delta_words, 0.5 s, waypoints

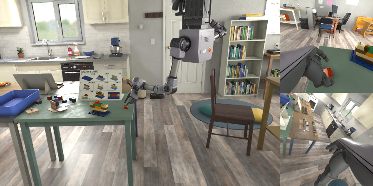R 485 103 2184, 0 100 0, -75 0 66, 96, tips 15 -12 123, 26 105 124, 5 106 125, -16 106 122, -40 102 103. L -135 623 1621, -62 78 -13, -33 -11 94, 34, tips 15 -12 124, 23 -80 126, 5 -43 74, -11 -40 66, -27 -37 59. Base. Camera 668, -1 31 95, 100 3 0

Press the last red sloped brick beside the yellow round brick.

R right 0 L down 9 tipaway 0 close 6t500495500i499505500m500500500r500500500l500500500 B500500500
